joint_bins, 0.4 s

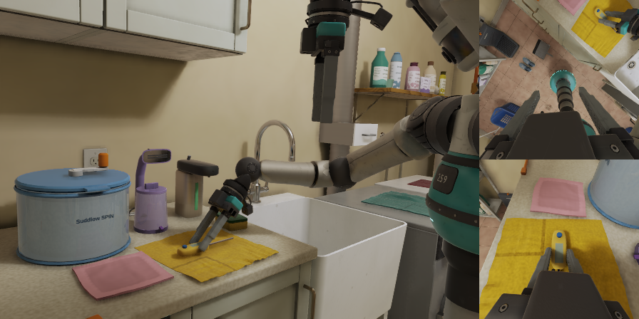R joints 38 49 -37 85 77 -57 -29, 535 -218 24, 48 46 -75, 68 -73 0, 30. L joints 129 26 -88 101 -52 101 -100, 301 26 349, 0 0 -100, 0 -100 0, 80. Torso joints 296. Camera 402 639 352, 5 -99 -13, -100 -5 4

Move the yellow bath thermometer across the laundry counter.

148 114 121 137 91 118 186 77 128 128 128 128 128 128 128 255 128
